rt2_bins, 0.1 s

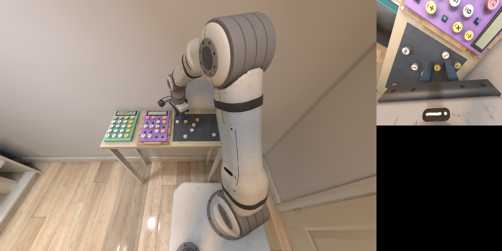R 493 218 69, 0 1 -100, 78 62 1, 28. Camera -1 152 628, 62 2 -79, 3 -100 0

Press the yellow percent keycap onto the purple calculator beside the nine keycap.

0 133 110 126 127 126 131 190
